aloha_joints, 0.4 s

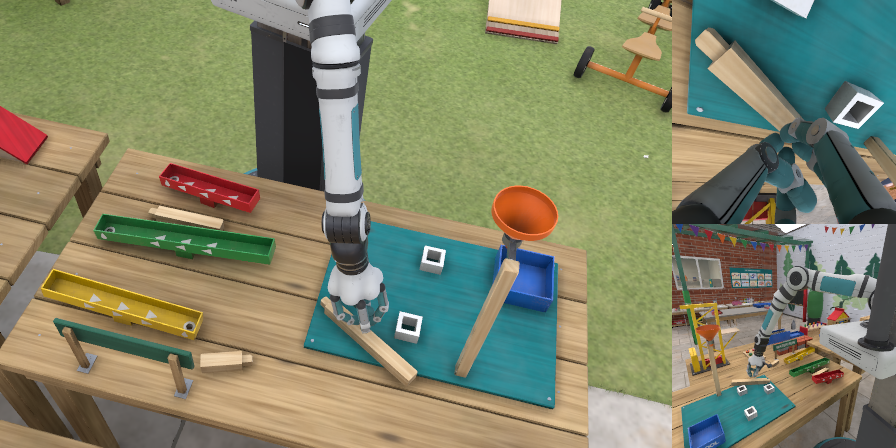R joints -42 71 80 27 18 -56, 510 449 81, 7 25 -97, 28 92 26, 29, tips 0 28 100, 8 -3 144, 8 16 147, -10 19 148, -7 -3 144. Torso joints 815. Base. Camera 1148 638 1193, -58 -24 -78, -45 89 6
[-0.728, 1.240, 1.397, 0.475, 0.308, -0.983, 0.18, 0.000, 0.028, 0.100, 0.008, -0.003, 0.144, 0.008, 0.016, 0.147, -0.010, 0.019, 0.148, -0.007, -0.003, 0.144, 0.815, 0.000, 0.000, 0.000]

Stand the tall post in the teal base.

[-0.729, 1.240, 1.397, 0.474, 0.308, -0.980, 0.26, 0.000, 0.028, 0.100, 0.017, -0.006, 0.144, 0.016, 0.022, 0.146, -0.018, 0.025, 0.147, -0.016, -0.006, 0.144, 0.815, 0.000, 0.000, 0.000]
